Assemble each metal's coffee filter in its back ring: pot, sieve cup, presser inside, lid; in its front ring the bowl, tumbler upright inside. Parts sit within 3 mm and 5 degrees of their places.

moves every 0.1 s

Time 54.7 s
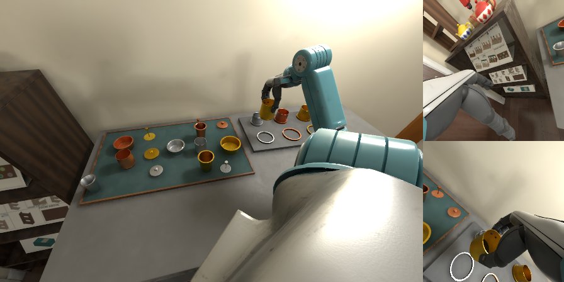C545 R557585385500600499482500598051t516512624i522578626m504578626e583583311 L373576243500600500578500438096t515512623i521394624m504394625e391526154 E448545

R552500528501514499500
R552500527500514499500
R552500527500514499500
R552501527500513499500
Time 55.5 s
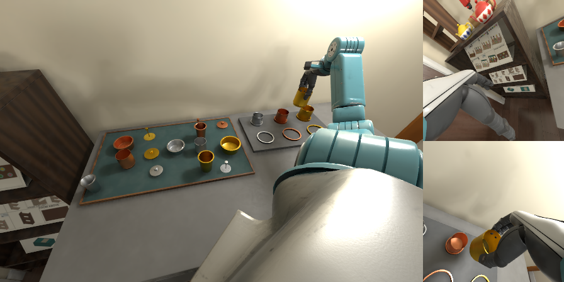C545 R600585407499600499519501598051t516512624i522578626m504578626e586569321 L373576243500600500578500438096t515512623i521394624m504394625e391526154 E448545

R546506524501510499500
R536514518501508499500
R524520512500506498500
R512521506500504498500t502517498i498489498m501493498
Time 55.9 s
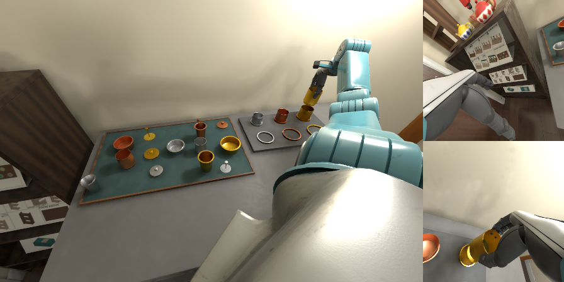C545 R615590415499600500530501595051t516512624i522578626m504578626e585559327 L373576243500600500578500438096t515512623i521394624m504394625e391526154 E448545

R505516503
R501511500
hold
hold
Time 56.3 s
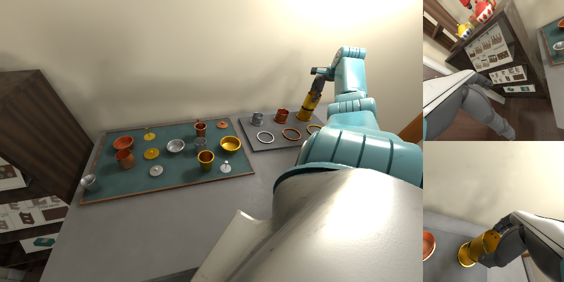C545 R616594415500600500532500595051t517512625i520578625m504578625e584560326 L373576243500600500578500438096t515512623i521394624m504394625e391526154 E448545

hold
R500501500t499517498i500490499m501494499
R499503500
R499504499
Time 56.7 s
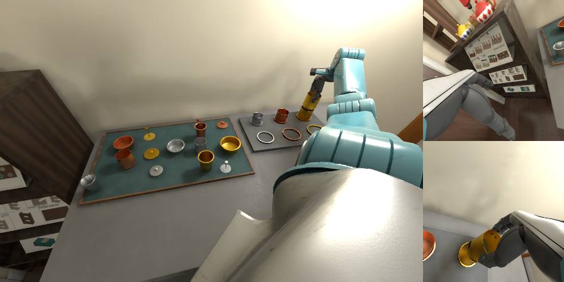C545 R616595415500600500532500595051t516512625i521578626m505578625e584560326 L373576243500600500578500438096t515512623i521394624m504394625e391526154 E448545

R499505500
R500505500
R500505500
R500505500
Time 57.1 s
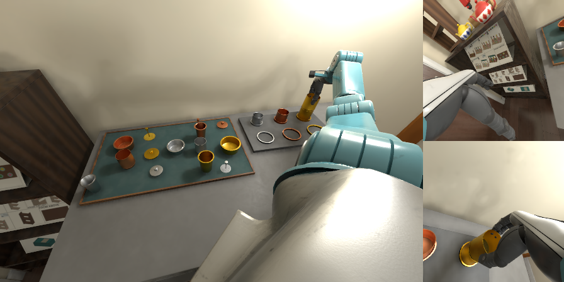C545 R616598415500600500532500595051t516512624i521578626m505578625e584561326 L373576243500600500578500438096t515512623i521394624m504394625e391526154 E448545

R500505500
R500503500
hold
hold
R500501500500498500500t500509499i500495499m500497499
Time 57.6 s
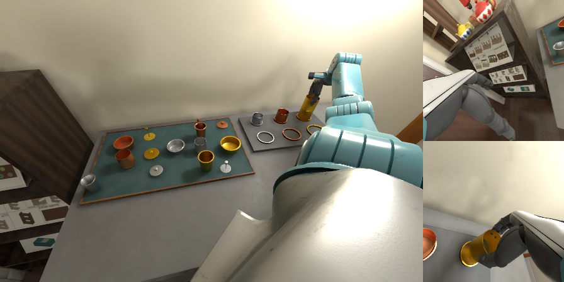C545 R616599415500600500532500595051t516512624i521578626m505578625e584562326 L373576243500600500578500438096t515512623i521394624m504394625e391526154 E448545

R500501500500496500500t500499500i500499500m500499500
Ri500501500m500501500
Rt500499500i500502500m500502500
Rt500499500i500503500m500503500
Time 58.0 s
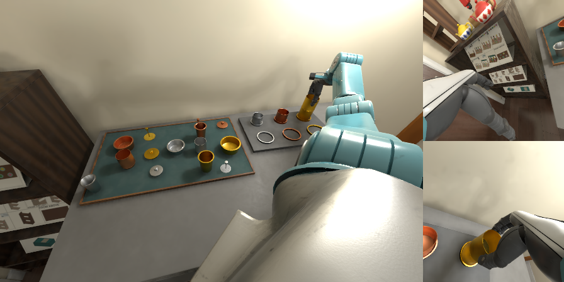C545 R616599415500600500528500596055t516510624i521580626m504580625e584562326 L373576243500600500578500438096t515512623i521394624m504394625e391526154 E448545

R500499499t500498500i500503500m500503500
R500492500t500492500i500508500m500509500
R499485499t499494500
R491478497500498500500t499497500
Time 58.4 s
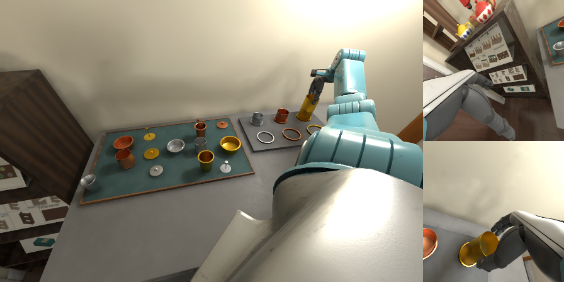C545 R615595415500600500528500596069t516504625i521588626m504588626e584561326 L373576243500600500578500438096t515512623i521394624m504394625e391526154 E448545

R481478493500497500500
R466486488500495500500
R454496483500493500500
R447503480499492501500
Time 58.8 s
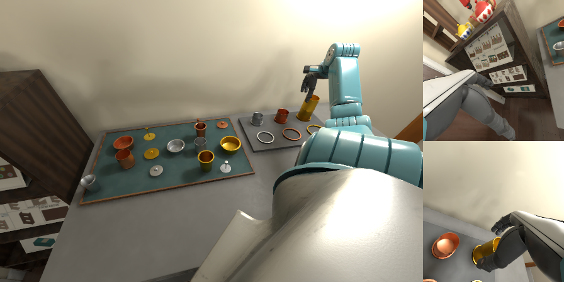C545 R603590411501600501522499598069t515504625i521588626m504589625e584569322 L373576243500600500578500438096t515512623i521394624m504394625e391526154 E448545

R446504480499492501500
R446504480499491501500
R446503480499490501500
R446503480499490501500
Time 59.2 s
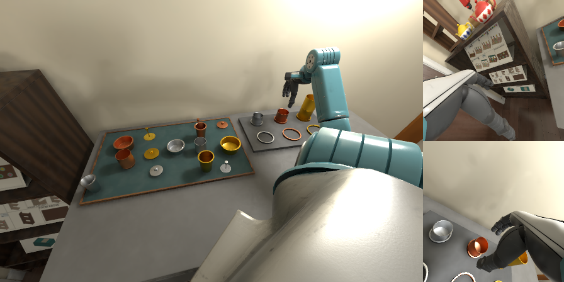C545 R578591401501600500508500600069t515504625i521588626m504589625e582579316 L373576243500600500578500438096t515512623i521394624m504394625e391526154 E448545

R446504481500490501500e495513492
R445504481500490501500
R445504480499489501500
R445503480499489501500
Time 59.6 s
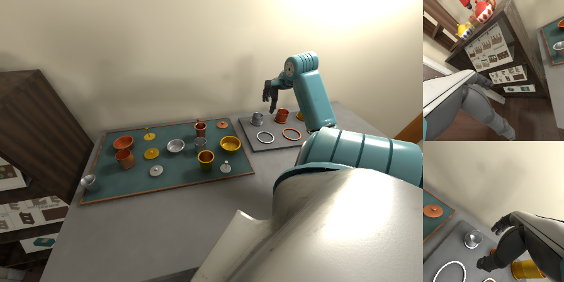C545 R556592393501600500494500600069t515504625i521588626m504589625e580584313 L373576243500600500578500438096t515512623i521394624m504394625e391526154 E448545

R446504480499489501500
R446503481500489501500
R446503481500488501500
R446503481499488501500
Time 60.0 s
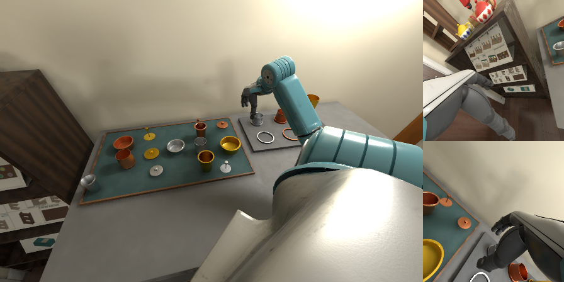C545 R534594385500600501478499597069t515504625i521588626m504589625e576587314 L373576243500600500578500438096t515512623i521394624m504394625e391526154 E448545

R446504480499489501500
R446503480500489500500
R447503480500488500500
R447502481500488501500
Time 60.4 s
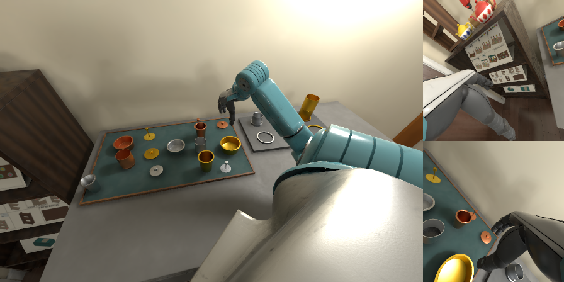C545 R511595377501600500462500593069t515504625i521588626m504589625e570587318 L373576243500600500578500438096t515512623i521394624m504394625e391526154 E448545

R447503481499489501500
R447503481499489501500
R447503481500489501500
R446503480500489501500
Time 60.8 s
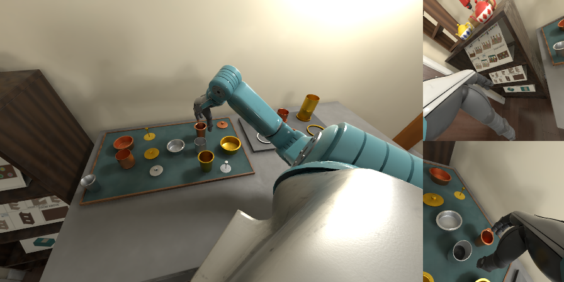C545 R489596369500600500448500586069t515504625i521588626m504589625e560587324 L373576243500600500578500438096t515512623i521394624m504394625e391526154 E448545

R446503480500489501500
R447503481500489501500
R447503481500489501500
R447503480500490501500
